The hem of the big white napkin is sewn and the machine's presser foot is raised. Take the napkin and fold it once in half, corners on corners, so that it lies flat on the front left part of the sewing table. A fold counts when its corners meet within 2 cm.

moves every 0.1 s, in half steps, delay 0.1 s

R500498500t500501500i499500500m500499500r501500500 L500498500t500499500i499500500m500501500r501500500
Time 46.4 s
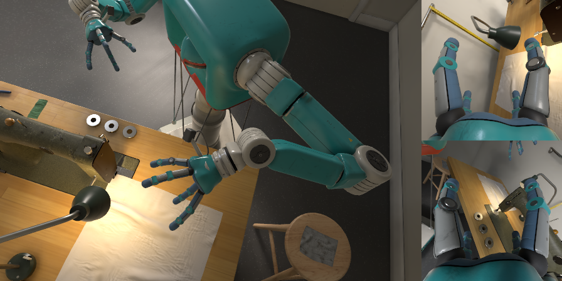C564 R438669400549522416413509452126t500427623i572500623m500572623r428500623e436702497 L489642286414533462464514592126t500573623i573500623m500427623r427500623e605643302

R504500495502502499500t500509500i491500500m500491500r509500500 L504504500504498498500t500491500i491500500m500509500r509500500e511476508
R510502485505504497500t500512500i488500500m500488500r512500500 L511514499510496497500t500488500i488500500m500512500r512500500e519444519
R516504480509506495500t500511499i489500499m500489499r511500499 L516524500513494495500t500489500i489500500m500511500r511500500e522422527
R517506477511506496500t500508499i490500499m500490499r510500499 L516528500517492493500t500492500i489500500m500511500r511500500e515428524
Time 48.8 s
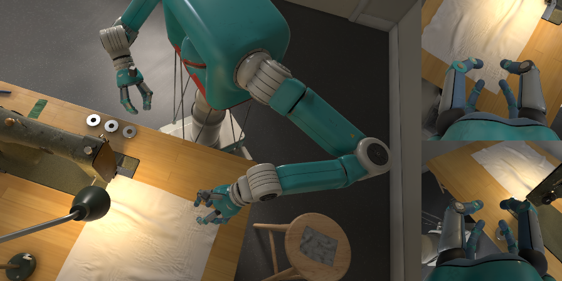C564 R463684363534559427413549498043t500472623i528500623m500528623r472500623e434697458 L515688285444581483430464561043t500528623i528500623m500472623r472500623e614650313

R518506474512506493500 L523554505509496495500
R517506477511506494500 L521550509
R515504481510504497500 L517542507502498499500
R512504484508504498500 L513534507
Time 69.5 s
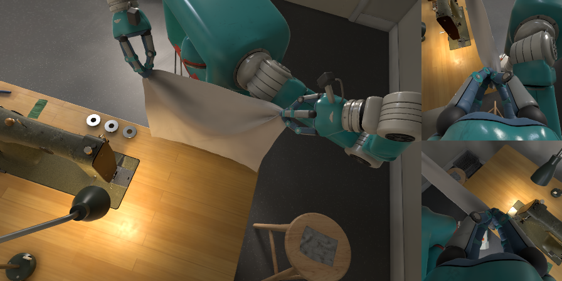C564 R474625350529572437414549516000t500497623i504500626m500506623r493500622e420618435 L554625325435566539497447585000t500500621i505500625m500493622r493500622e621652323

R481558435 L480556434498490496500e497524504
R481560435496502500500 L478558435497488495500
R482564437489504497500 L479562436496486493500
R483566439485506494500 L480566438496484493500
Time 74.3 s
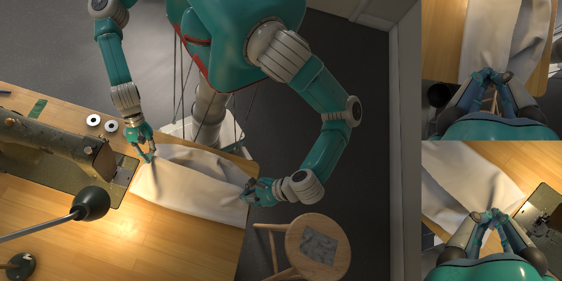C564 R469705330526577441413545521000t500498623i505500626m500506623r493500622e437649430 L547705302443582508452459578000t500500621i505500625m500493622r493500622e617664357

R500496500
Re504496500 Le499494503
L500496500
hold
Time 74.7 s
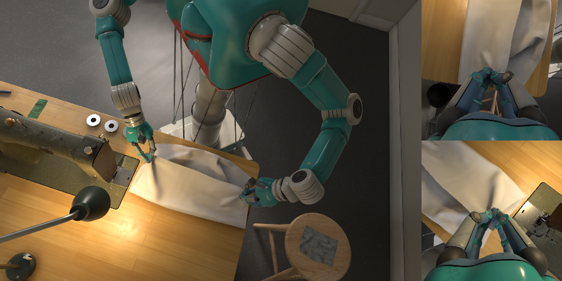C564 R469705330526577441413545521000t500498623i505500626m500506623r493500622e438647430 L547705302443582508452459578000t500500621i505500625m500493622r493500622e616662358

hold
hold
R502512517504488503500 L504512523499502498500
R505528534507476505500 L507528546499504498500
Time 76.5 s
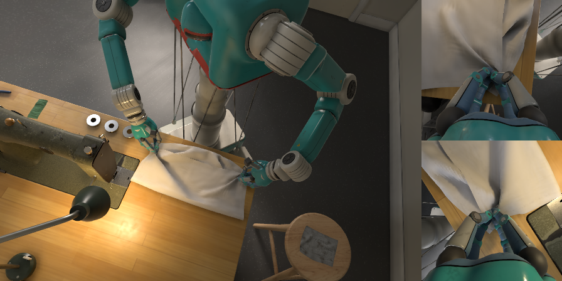C564 R471720345535583458408539499000t500498623i505500627m500506622r493500622e438653435 L550720321445583509455462581000t500500621i505500625m500493622r493500622e615661376

R503510521503514501500e484500516 L513510520504480498500e486500549
R503510521503514501500 L513510520504478498500
R502510520503514501500 L513510520502478499500
R503508521503516501500 L512510521502478499500
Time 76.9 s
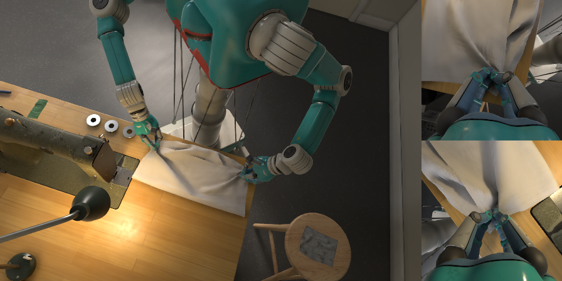C564 R472720348532584455408539506000t500498623i505500627m500506622r493500622e435652438 L551720324445583503447462575000t500500621i505500625m500493622r493500622e613660385

R503508521503516501500 L512510523504476498500
R502508520501514502500 L513510520504478498500
R502508520501514502500 L512510518504478498500
R501508518503514501500 L511510517504480498500
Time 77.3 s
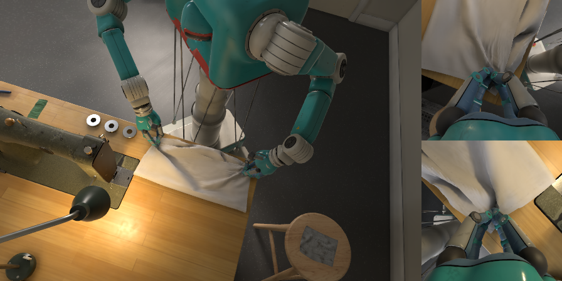C564 R473720352527584452409539516000t500498623i505500627m500506622r493500622e433654441 L553720328445583493434462565000t500500621i505500625m500493622r493500622e610658395

R500508512 L508510511
L506510506502496499500
hold
L504510503
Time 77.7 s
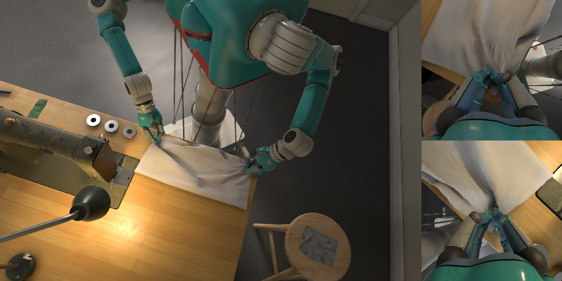C564 R473720354524584451410539522000t500498623i505500627m500506622r493500622e432655443 L554719330446583489429461558000t500500621i505500625m500493622r493500622e608657400

hold
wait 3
R501490493500502500500e499492494 L502492492502502499500
R498470480499502498500e495482487 L500472479501506502500
R500444466496502497500e496474480 L493448463499508507500
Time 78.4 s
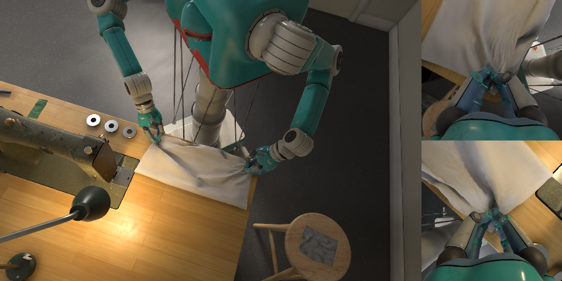C564 R473719354524584451410538522000t500498623i505500627m500506623r493500622e432654443 L555719329446583489429461559000t500500621i505500625m500493622r493500622e609657400

R499430460495502498500e496470477 L490432457499510507500
R497426456492502498500e496468477 L488426454498510508500
R490428453491502496500e496468477 L488428452499510510500
R486428453491500496500 L488428452500510509500
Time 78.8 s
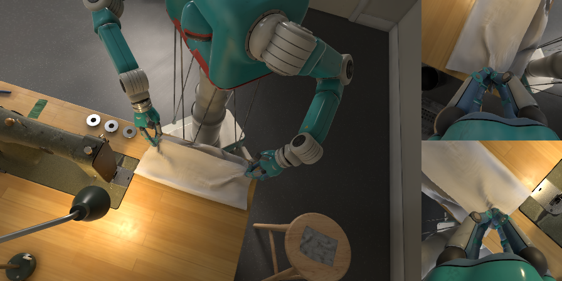C564 R472706345524581447411541522000t500498623i505500627m500506623r493500622e431648438 L553706321441581492435459563000t500500621i505500625m500493622r493500622e615656389

R486428453491500496500 L486428453500510509500
R487428455491500496500 L487426455499508510500
R487426459491500496500 L489424458498506508500
R489422467490500494500 L491420466499504507500e513488445
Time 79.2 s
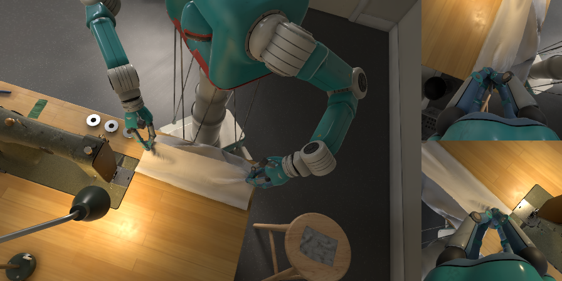C564 R469691335527577442413545519000t500498623i505500627m500506623r493500622e431642433 L550691310435576496442454568000t500500621i505500625m500493622r493500622e621655374

R491418475488500495500 L493418474501504506500e510488451
R494416481488500495500 L496416480499504507500e499502457
R495414482488500495500 L496414484e499502457
R495416491 L497416490500502504500
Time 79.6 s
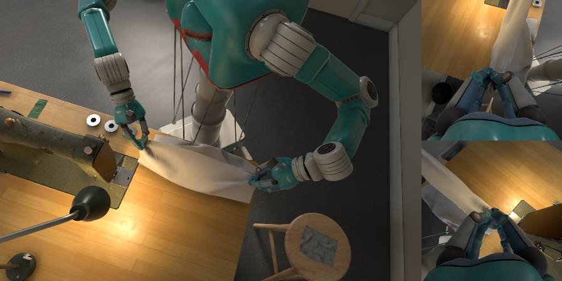C564 R467673328530571436415550515000t500498623i505500627m500506623r493500622e430635431 L548674304432573498447452570000t500500621i505500625m500493622r493500622e622653363

R499414498495500498500e485454497 L499414498500504504500
R503414505496500497500 L503416505500504504500e502490467
R503420510 L505420509500504504500e496500468
R500432509 L505432509500504504500
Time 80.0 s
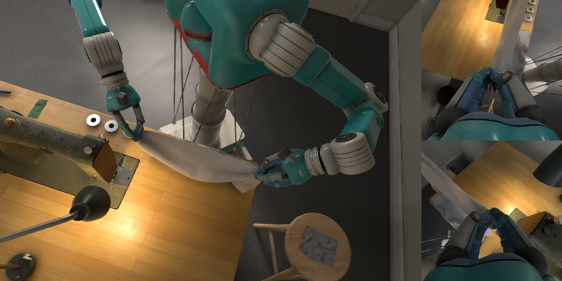C564 R467655327531568433416552513000t500498623i505500627m500506623r493500622e427626431 L547656303430571500449450571000t500500621i505500625m500493622r493500622e624650354

R501446506 L504446507
R502468504498500501500 L501468506
hold
L500498500
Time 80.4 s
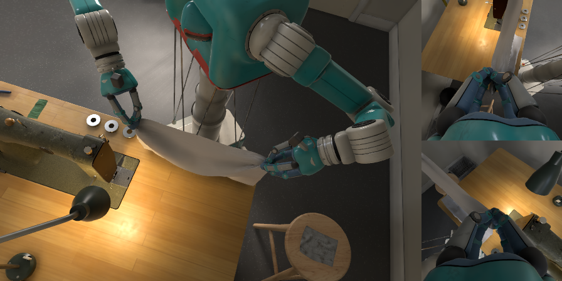C564 R467644329531567433416552513000t500498623i505500627m500506623r493500622e425620431 L548644304428570501451450571000t500500621i505500625m500493622r493500622e625647350

R500498500
hold
hold
hold
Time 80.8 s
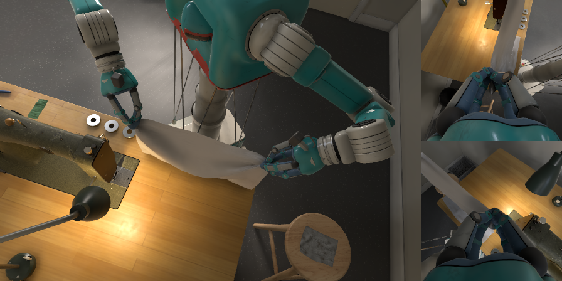C564 R467644329531567433416552513000t500498623i505500627m500506623r493500622e425620431 L548644304428570501451449571000t500500621i505500625m500493622r493500622e625647349

hold
hold
hold
hold
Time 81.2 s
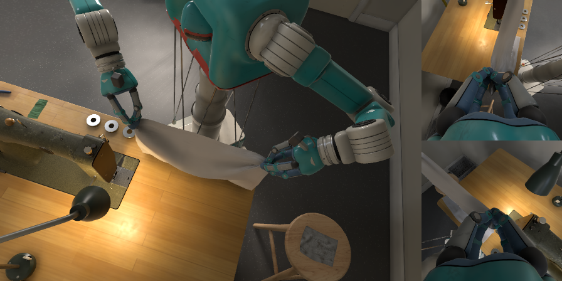C564 R467644329531567433416552513000t500498623i505500627m500506623r493500622e425620431 L548644304428570501452449571000t500500621i505500625m500493622r493500622e625647349

hold
hold
hold
hold
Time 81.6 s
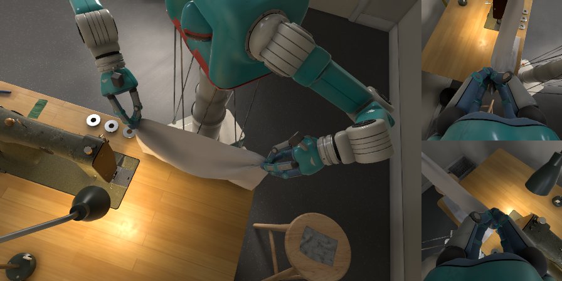C564 R467644329531567433416552513000t500498623i505500627m500506623r493500622e425620431 L548644304428570501452449571000t500500621i505500625m500493622r493500622e625647349

hold
hold
hold
hold
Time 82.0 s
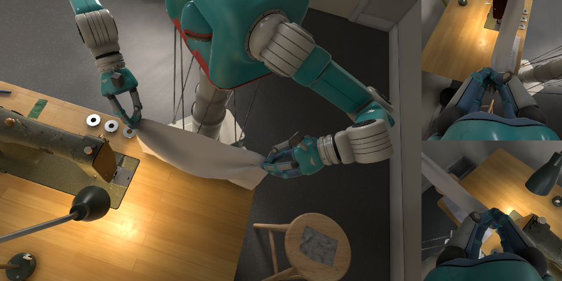C564 R467644329531567433416552513000t500498623i505500627m500506623r493500622e425620431 L548644304428570501452449571000t500500621i505500625m500493622r493500622e625647349

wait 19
Re499492498
R503498501e496478500
Re494470501
R498504492496500497500e497482499 L497504490
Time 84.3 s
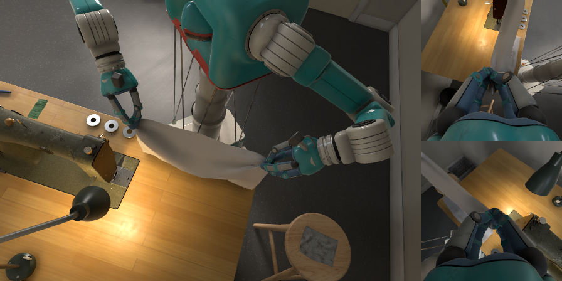C564 R467644329531567433416552513000t500498623i505500627m500506623r493500622e425618431 L548644304428570501452449571000t500500621i505500625m500493622r493500622e625647349

R492518477490502494500e504510495 L492518473
R488530461485504493500 L486530453499498498500
R485538451482506492500 L483536443500498496500
R487544450482504492500 L484540441499496494500
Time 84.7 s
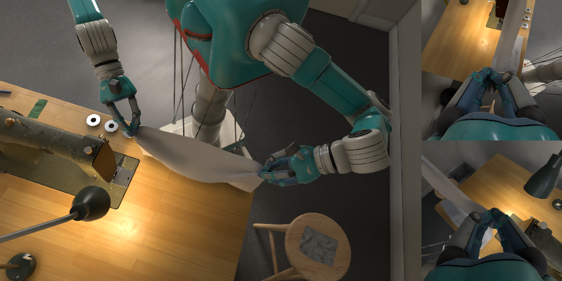C564 R466648324532562428418556511000t500498623i505500627m500506623r493500622e425619431 L546648299429570501451450571000t500500621i505500625m500493622r493500622e623648346

R487550455485504494500 L483544443499496494500
R489554463489504497500 L483548448499496494500
R492558468494502497500 L484550450499498494500
R494564476 L489556458499498494500
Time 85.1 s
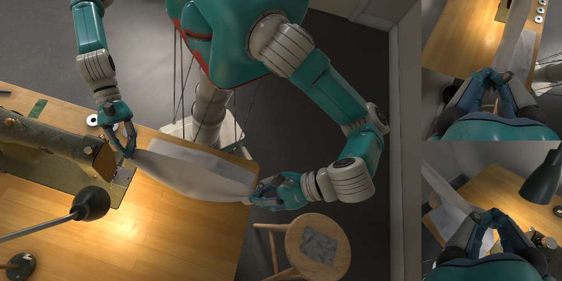C564 R463659314532552421420560507000t500498623i505500627m500505623r493500622e432630427 L542659287432573499447452570000t500500621i505500625m500493622r493500622e620650337

R498566488 L492564473501496493500
R501566497503502501500 L497570486501496493500
R502566504504500503500 L498570496500496496500
R503566510506500503500 L502570508500496496500
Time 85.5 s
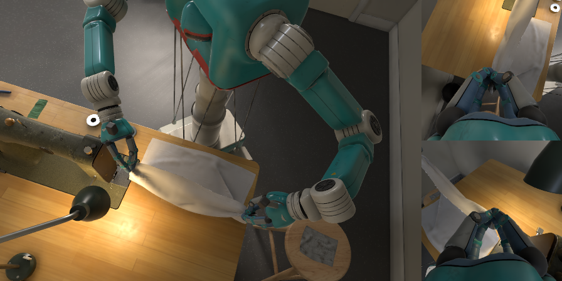C564 R462673311532552421421561507000t500498623i505500627m500505623r493500622e439639425 L540673280436577498444455569000t500500621i505500625m500493622r493500622e617653335

R506564519509500504500 L506570519499496494500
R509560529509498504500 L511564533499498494500
R511556533512498505500 L513560541500496496500
R511554537515498507500 L514554547500496496500
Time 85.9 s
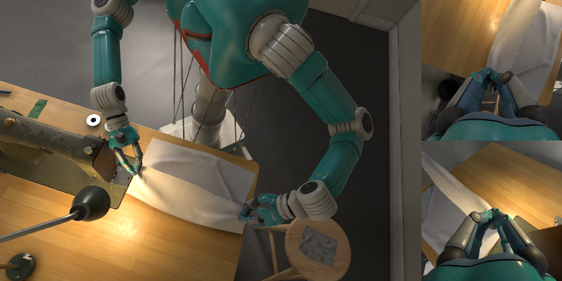C564 R463687315531557424419558510000t500498623i505500627m500505623r493500622e441645426 L542688284439579497441457568000t500500621i505500625m500493622r493500622e616658343

R514548542518498508500 L515548553502496495500
R515544549521498509500 L518544558502494495500
R516540550524498510500 L520540562501494497500
R515534549522498511500 L518534558499494498500
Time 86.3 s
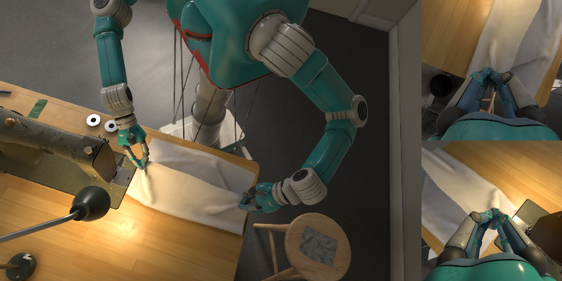C564 R466699324529568432416552516000t500498623i505500627m500505623r493500622e439647429 L545699295442581495437459566000t500500621i505500625m500493622r493500622e618660356

R513526545519498510500e485492506 L517528552500494500500
R510516531515498506500e490492503 L511518537
R503506514e496496500 L505508518
Re500498500
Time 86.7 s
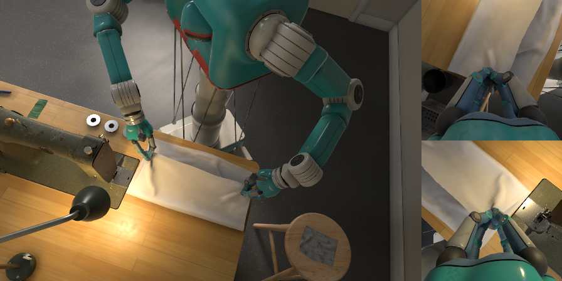C564 R468706333525578443413544521000t500498623i505500627m500505622r493500622e436646431 L548706306443581492434459563000t500500621i505500625m500493622r493500622e618659370

hold
hold
R503498501
hold
hold
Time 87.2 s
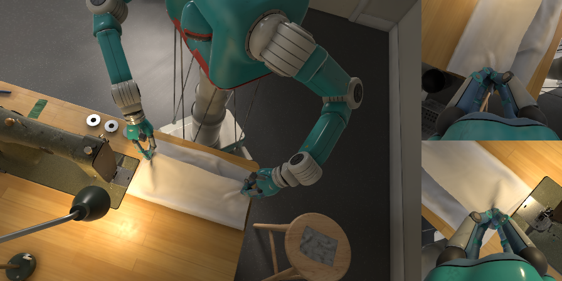C564 R469706333525579444413544522000t500498623i505500627m500505622r493500622e436645431 L548706306443582493434459563000t500500621i505500625m500493622r493500622e618659370

hold
R503510519503498501500 L507510521501498497500
R508524539506498503500 L513524541500496496500
R509530550507498505500 L517532552500496496500
R509532550507496505500 L517534552501496497500e487494564
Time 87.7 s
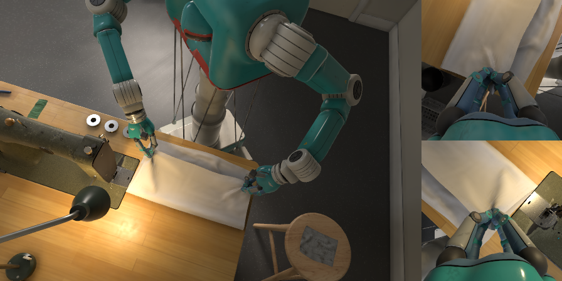C564 R469709337525580446412542522000t500498623i505500627m500505622r493500622e435647433 L550709311444582492433460562000t500500621i505500625m500493622r493500622e618659375

R509534545508496502500 L517534548501496497500e485494561
R507534542506498503500 L515534544e487494551
R505530534 L512532534
R503524521 L509526520
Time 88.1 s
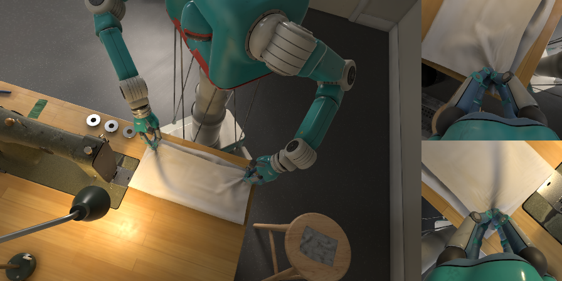C564 R471716346524583450411539522000t500498623i505500627m500505622r493500622e433650438 L553715320446584491431461561000t500500621i505500625m500493622r493500622e615657388

R500512509 L505514509
hold
R499502503
hold
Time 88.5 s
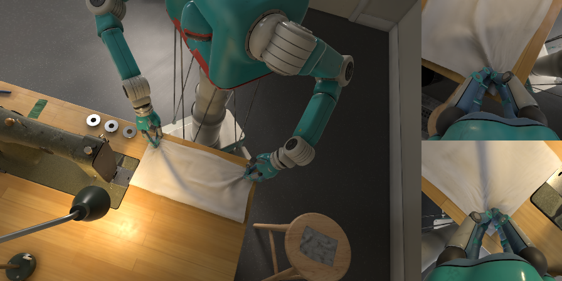C564 R472719350524584451410538522000t500498623i505500627m500505622r493500622e432652440 L554719324446583491431461561000t500500621i505500625m500493622r493500622e614657391

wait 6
R500494500
R500488500
R501488506
R500494513
